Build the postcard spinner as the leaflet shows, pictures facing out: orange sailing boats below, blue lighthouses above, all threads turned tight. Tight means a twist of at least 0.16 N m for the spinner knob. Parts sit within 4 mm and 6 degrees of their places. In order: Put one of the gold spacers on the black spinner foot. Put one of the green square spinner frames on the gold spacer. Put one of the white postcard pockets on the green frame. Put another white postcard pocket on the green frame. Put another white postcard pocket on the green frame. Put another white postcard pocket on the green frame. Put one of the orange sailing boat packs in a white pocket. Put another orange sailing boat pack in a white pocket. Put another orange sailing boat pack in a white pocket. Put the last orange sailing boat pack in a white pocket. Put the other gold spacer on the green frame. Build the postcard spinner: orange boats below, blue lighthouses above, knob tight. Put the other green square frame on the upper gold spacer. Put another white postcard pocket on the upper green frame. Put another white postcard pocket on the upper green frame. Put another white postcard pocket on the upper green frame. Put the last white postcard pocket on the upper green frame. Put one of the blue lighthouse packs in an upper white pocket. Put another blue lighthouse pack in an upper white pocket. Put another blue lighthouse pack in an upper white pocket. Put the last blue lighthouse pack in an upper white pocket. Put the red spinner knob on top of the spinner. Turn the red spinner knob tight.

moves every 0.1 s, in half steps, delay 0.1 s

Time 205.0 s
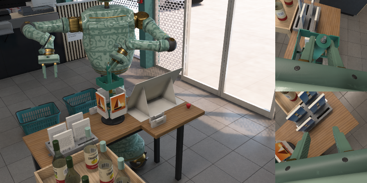C527 R371660609506588453401500487049e322608689 L450665640437561452440500580040e551643692

hold
hold
L509492507
L521482516
L533478529500506500500
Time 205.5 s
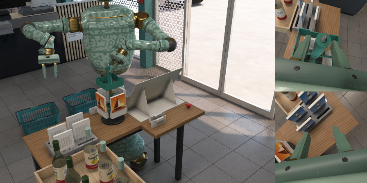C527 R371660609506588453401500487049e322608689 L451664641437562453440500580044e552643693

L540480539500516498500
L537498551503538494500
L534522565505562490500
L533538573505580488500
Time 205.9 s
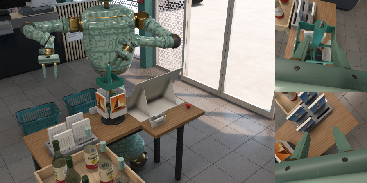C527 R371660609506588453401500487049e322608689 L458662649433563462451500587044e560638698

L533548577503590488500
L537554581503594488500
L544562585501596486500
L552572584497596486500
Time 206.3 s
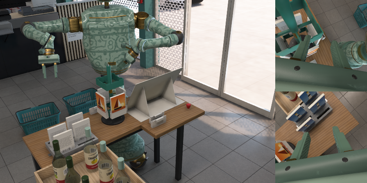C527 R371660609506588453401500487049e322608689 L465671665429571506510501600044e564634701

L559580583493596487500
L566586585491596487500
L569592582489596487500
L571590576487594489500
